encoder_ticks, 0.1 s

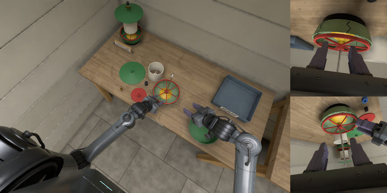R joints 16 23 -21 101 -66 -33 40, 499 -68 234, 35 61 -71, -87 50 0, 50. L joints -13 -1 -12 98 0 -36 -5, 495 111 108, 73 -20 -66, 27 96 0, 46. Torso joints 540. Base. Camera 207 30 907, 31 19 -93, 54 -84 0
2233,2314,1813,3200,1293,1670,2505,50,1901,2032,1908,3158,2044,1634,1986,46,540,0,0,2048

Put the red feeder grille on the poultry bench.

2232,2315,1813,3200,1293,1670,2506,50,1970,2022,1916,3113,2039,1619,1994,46,540,0,0,2048
